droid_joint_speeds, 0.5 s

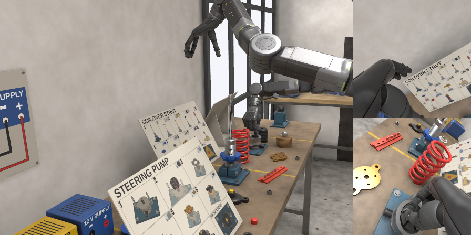R joints 67 47 -69 57 111 -81 -80, 511 -327 88, -11 -2 -99, 9 100 -3, 0, tips 15 40 124, 17 53 125, 7 45 63, -10 42 56, -22 41 51. L joints 105 3 -50 51 46 -101 35, 614 47 501, 0 0 -100, -100 0 0, 96, tips 15 12 123, 21 -106 124, 4 -106 125, -13 -107 122, -28 -104 102. Torso joints 320. Base. Camera 78 1254 567, 47 -85 -23, -88 -48 -5

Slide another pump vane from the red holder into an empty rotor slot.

[-0.16, 0.12, 0.13, 0.11, 0.14, 0.14, -0.18, 1.00, 0.000, 0.000, 0.000, 0.000, 0.000, 0.000, 0.000, 0.000, 0.000, 0.000, 0.000, 0.000, 0.000, 0.000, 0.000, 0.00, 0.00, 0.00, 0.00, 0.00, 0.00, 0.00, 0.00, 0.000, 0.000, 0.000, 0.000, 0.000, 0.000, 0.000, 0.000, 0.000, 0.000, 0.000, 0.000, 0.000, 0.000, 0.000, 0.000, 0.000, 0.000, 0.000]
